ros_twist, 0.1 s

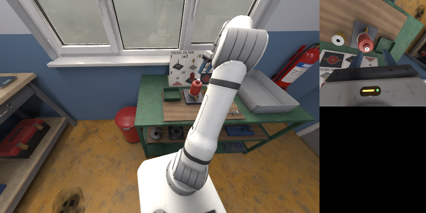R 534 -291 268, 4 25 -97, -24 94 23, 60. Camera -1 132 640, 63 -16 -76, -24 -97 0

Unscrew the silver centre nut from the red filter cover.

twist: {linear: {x: 0.053, y: -0.034, z: -0.069}, angular: {x: -0.63, y: 0.15, z: -0.25}}
gripper: {position: 0.060}
